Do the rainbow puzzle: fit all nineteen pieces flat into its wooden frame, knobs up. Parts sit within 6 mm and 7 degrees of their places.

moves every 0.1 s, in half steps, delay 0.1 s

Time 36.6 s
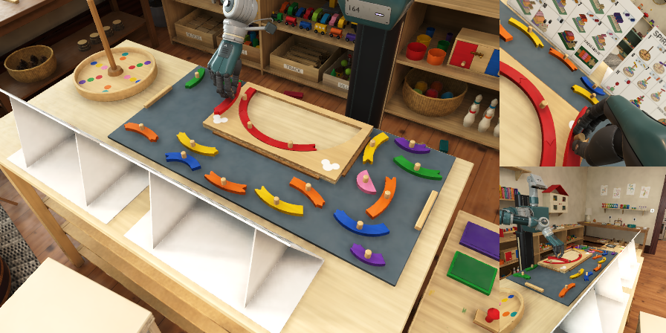C547 R484671480501600500446501416006t515537625i524558625m506559626r490540563l478539557e460607570

R622500439498530499500e505484325
R624500440498528499500e525488322
R623500442498528499500e548496324
R624498443500530497500e568502331
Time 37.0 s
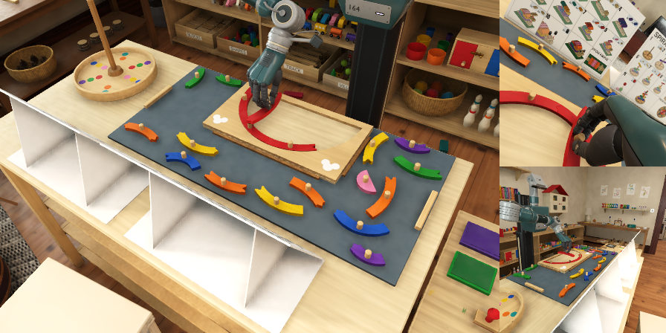C547 R510672467501600499429500429006t515537625i524558625m506559626r490540563l478539557e466604531

R624498443500530497500e588508341
R623498444498528499500e600508358
R618500448498526499500e609488379
R606502454500524500500e607488403
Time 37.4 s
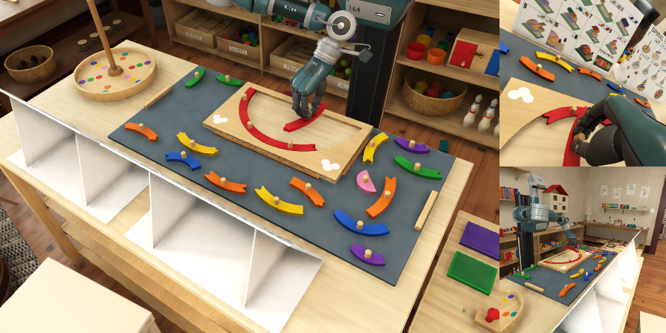C547 R537671455502600497416500446006t515537625i524558625m506559626r490540563l478539557e487604500

R578514468500518500500e578506436
R549528481498510499500e551524461
R522534491
R507534498
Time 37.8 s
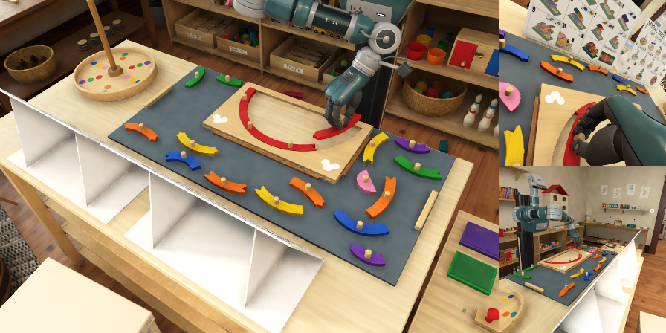C547 R551676449501600497410500457006t515537625i524558625m506559626r490540563l478539557e499607490

R502520501
R500506503500500500500
hold
hold
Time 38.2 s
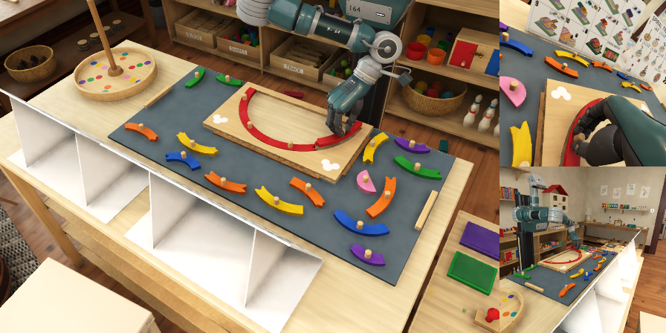C547 R551679449502600497410500457006t515537625i524558625m506559626r490540563l478539557e499609490

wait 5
R502504501503502502500
R503510500508502503500
R503516500506502502500
R502518501
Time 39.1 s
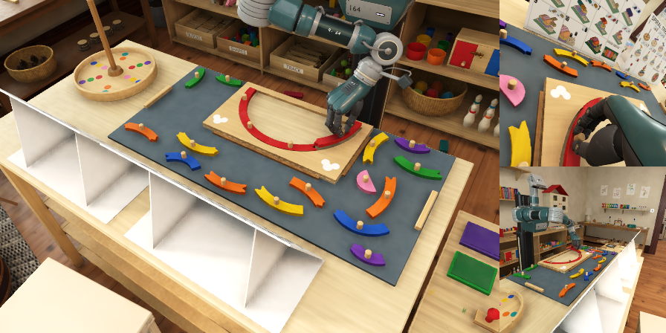C547 R551680449500600499410500457006t515537625i524558625m506559626r490540563l478539557e500610489

R502514501
R503510500
R503506500
R503502500
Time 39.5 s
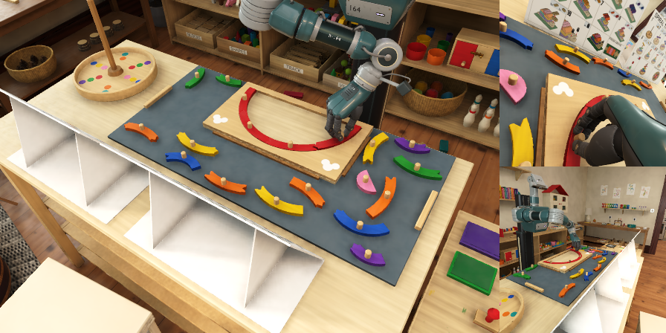C547 R551684448500600500409500458006t515537625i524558625m506559626r490540563l478539557e501612489

R503500500
hold
R502500501
hold
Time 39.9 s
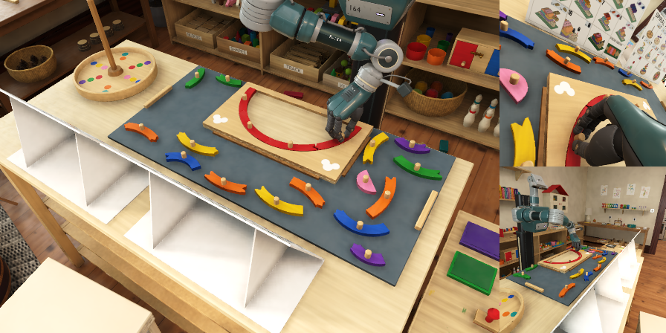C547 R552684448500600500409500458006t515537625i524558625m506559626r490540563l478539557e501612489

hold
R502502501t500502500m500499500
Rt499500500i500499500m500499500
Rt500499500i500501500m500501500
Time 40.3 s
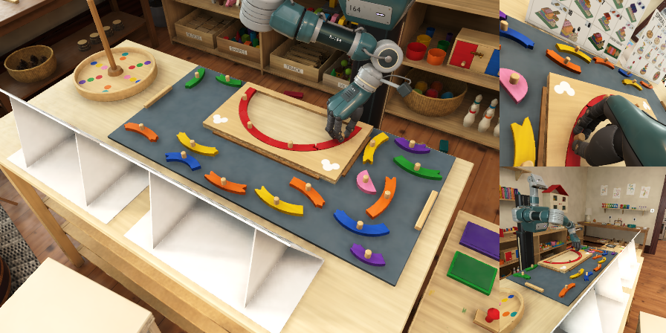C547 R552684448500600500409500458006t515537625i524558625m506559626r490540563l478539557e501612489

R502500501502498501500t500498500i500502500m500502500
R502494501t500497500i500503500m500503500
R502484501500500500500t500497500i500504500m500503500
R502468501t500493500i500506500m500505500r500500501l500500501
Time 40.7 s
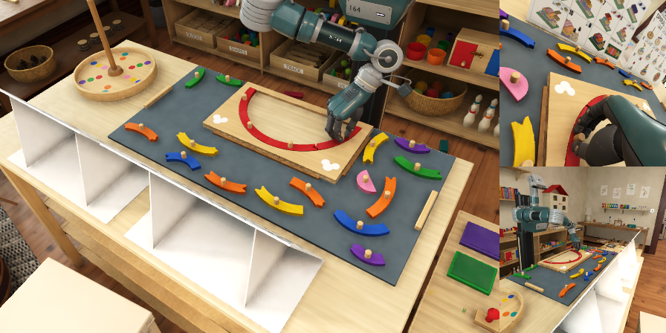C547 R552683448500600501410500457011t515535625i524561625m506562626r490540563l478539557e501611489

R501460498500498500500i500503500m500503500r500500502l500500502
R496464489500490500500r500500502
R487474478500476500500r500500502e481470516
R472484457500454500500l501500501e465474527
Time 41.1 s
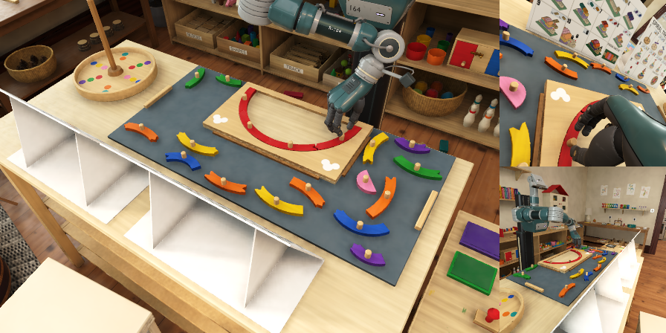C547 R551676447500600501412500452021t515529625i524565625m506565626r490540565l478539558e499606491

R458490436498436499500e447480541
R448496422498422499500e437488551
R443498416497414500500e442496552
R441498414498412499500
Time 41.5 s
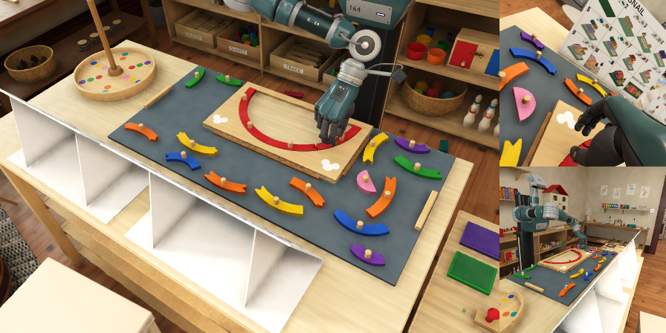C547 R541675432500600501446501416021t515528625i524564625m506565626r490540566l479539559e487603500

R445500417500414500500e464504535
R452504427498426499500e482506517
R461504439497438498500e492518504
R466512448498448499500e500530497
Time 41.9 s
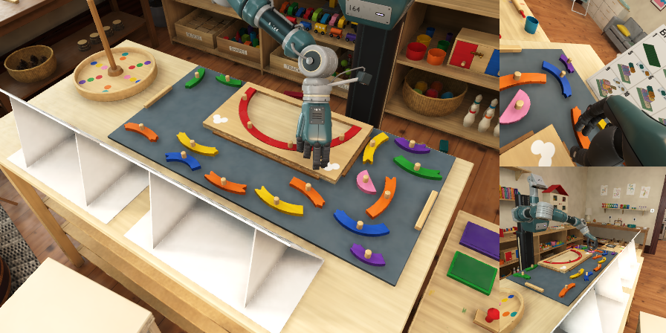C547 R530675415500600502502502400021t515528625i524564625m506565626r490540566l479539559e482604505

R474528461497462500500
R485536476497474500500
R494520491
R501504498
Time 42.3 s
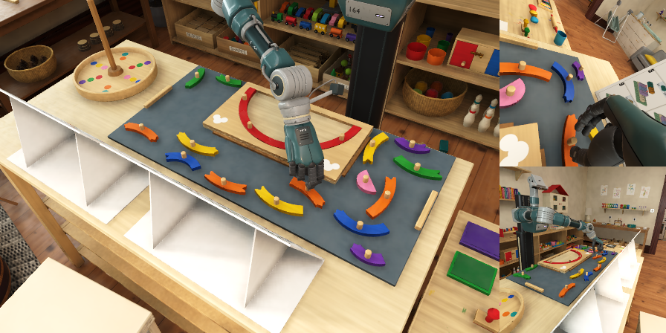C547 R525680408500600501527501404021t515528625i524564625m506565626r490540566l479539559e483611503

hold
hold
hold
R503510500
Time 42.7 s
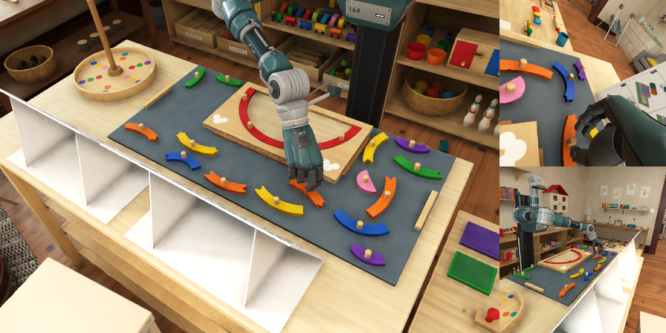C547 R525680408500600501527501404021t515528625i524564625m506565626r490540566l479539559e483611503

R503522500
R503526502
R503524502t500505499i500497500m500496499
R503516502t500507499i500495500m500494499
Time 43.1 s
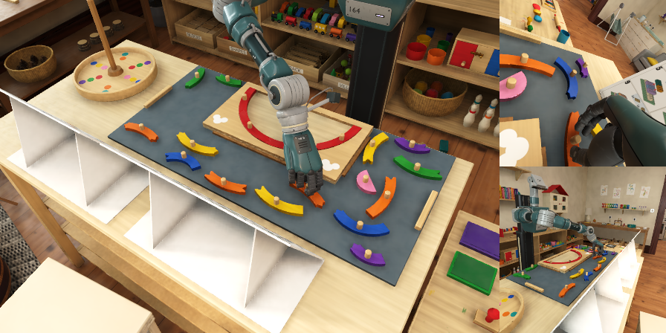C547 R525685408500600501527501404019t515529625i524564625m506564626r490540566l479539559e483614503

R503508500i500495500m500494500
Rt500504500i500495500m500495500
Rt500501500i500495500m500495500
Rt500498500i500494500m500495500
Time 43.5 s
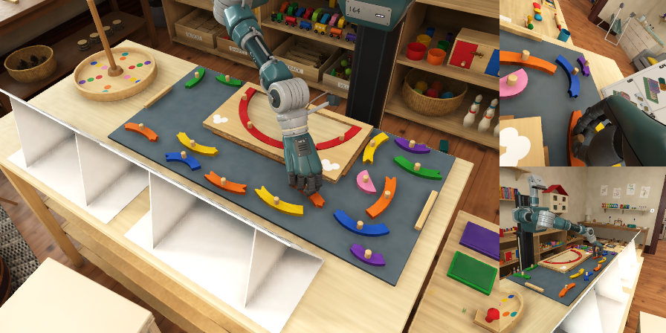C547 R525686408500600501527500404008t515535624i524558626m506557625r490540566l479539559e483615503

Ri500494500m500495500
Rt500504499i499498499m500499499
Rr500500498l500500499
Rl500500498
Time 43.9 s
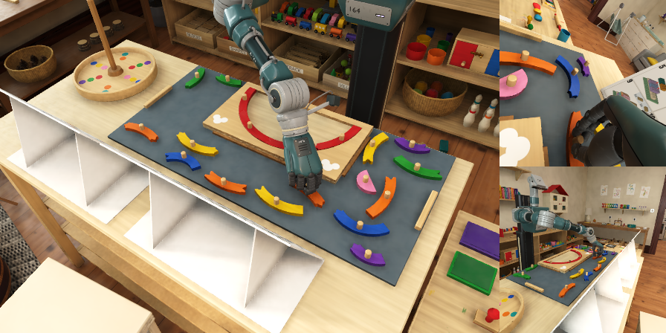C547 R526686408500600501527500404006t515534624i524555626m507555625r490540565l479539559e483615503

Rr500500497
R502498501
R502490501l500500499
R503476500
R504456501e499478502
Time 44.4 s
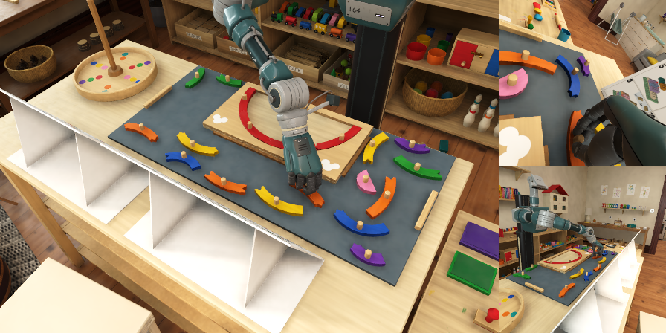C547 R525685408500600501527501404006t515534624i523556626m507556625r490540563l478539557e483614503

R505444504e499468502
R507448510500508500500e496460509
R513460522500522500500e496462509
R522474541502540501500e492480511
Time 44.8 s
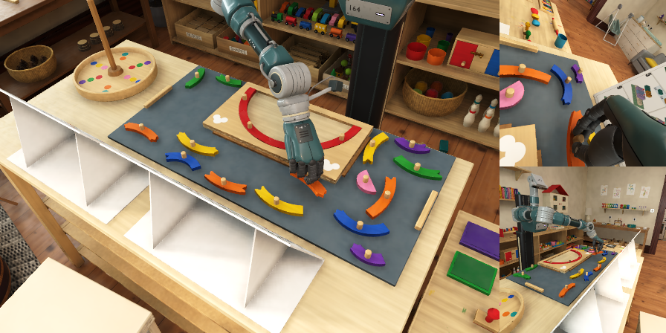C547 R526675409500600500523500403006t515535624i523556626m507556625r490540563l478539557e482606505

R531484555503554500500e492488511
R538492566501566498500e499484504
R541496573498574499500e512482491
R544498578500580500500e525484476
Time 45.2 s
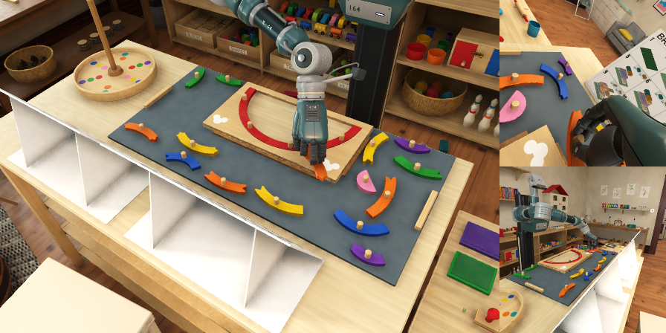C547 R532672422501600501480501402006t515535624i523556626m507556625r490540563l478539557e482602506

R545500581502582501500e536488465
R545500583502584501500e548494456
R545502583503584500500e552498454
R545502581503580500500e556498454
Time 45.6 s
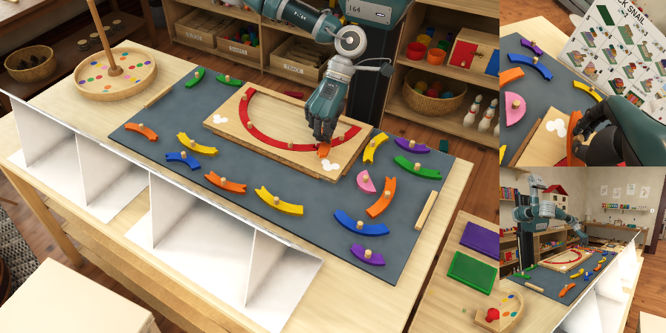C547 R541671439501600499427500431006t515535624i523556626m507556625r490540563l478539557e491600497

R543502577503576500500e555498459
R534510562502560501500e547502467
R523526542504540501500e533516475
R513526522504522501500
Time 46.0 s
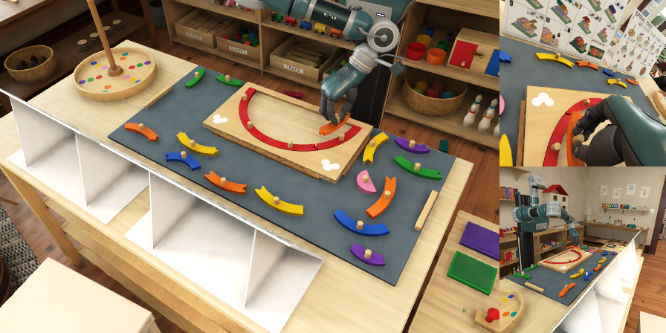C547 R548673454500600498404500473006t515535624i523556626m507556625r490540563l478539557e500601491

R506514509
hold
R502500501501500498500
hold
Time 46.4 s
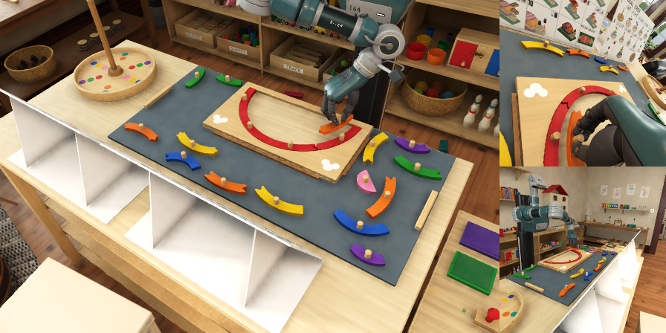C547 R549676455500600499402500480006t515535624i523556626m507556625r490540563l478539557e501603490

hold
R504506501500500503500
R506516502499500504500
R506522502499500504500
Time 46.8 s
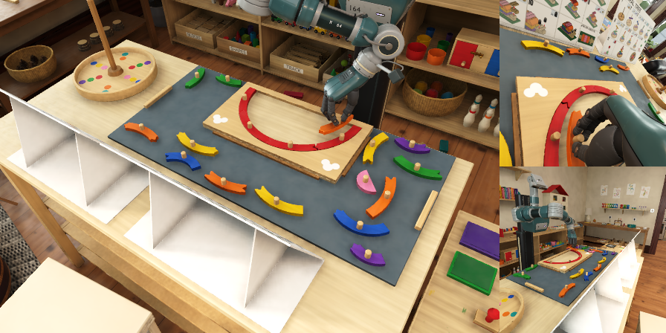C547 R549677455499600499402499480006t515535624i523556626m507556625r490540563l478539557e502604489

R503522502
R502522501
R502522501e496526499
R502520501e498526499
